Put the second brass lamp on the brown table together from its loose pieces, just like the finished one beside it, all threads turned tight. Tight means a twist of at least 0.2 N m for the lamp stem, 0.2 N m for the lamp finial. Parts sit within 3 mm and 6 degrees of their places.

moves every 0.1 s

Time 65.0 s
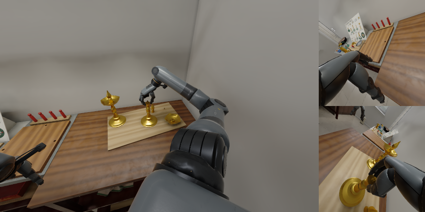C537 R480606399500600499401500488026t514527622i526569624m506570624r487541559e560574338 L375614292500600500590500457096t517513622i529394623m506393625r482393621e394551193 E435538

R500499500501519501500e514501490
R500500500500497500500e498499502
R500500501t511532488m500483493r500501499
hold
hold
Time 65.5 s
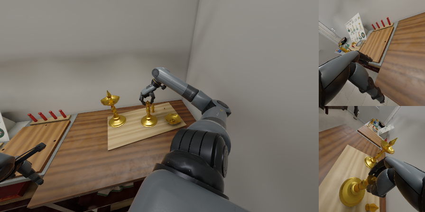C537 R480606398501600500400501494026t514527623i525569624m506570624r486542557e561574337 L375614292500600500590500457096t517513622i529394623m506393625r482393621e395551193 E435538

hold
Rt507526491i499487496m500487495
Rt503510498i500495499m500495499
Rt500499500i500501500m500501500
Rt500499500i500501500m500501500
Rt500499500i500502500m500501500
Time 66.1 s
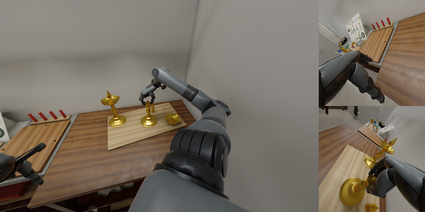C537 R480606399501600500400501494030t514524623i526570625m506572624r486543557e561574338 L375614292500600500590500457096t517513622i529394623m506393625r482393621e395551193 E435538

Rt500499500i500502500m500502500
Rt501495500i500505500m500505500r500500501
Rt502492500i501505500m500506500r500499505
Rt502494501i500503500m500503500r500499505
R500499500t502497501m500499500r500499505
Rm500499500r500499505
